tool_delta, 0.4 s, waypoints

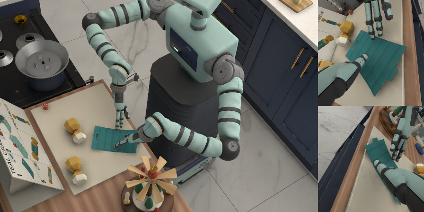R -27 1403 1005, -13 97 18, 10 20 -98, 23, tips 47 87 63, 22 117 86, 3 128 86. L 62 1403 820, 18 97 -14, 97 -20 -15, 23, tips 47 -87 63, 22 -117 86, 3 -129 85. Base. Camera 1433, 9 80 60, 99 -11 0

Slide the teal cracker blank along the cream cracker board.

R502503516500500500501t501501499i500503496m500501499 L503496516500499500499t499500501i500498497m500500500 B500500500
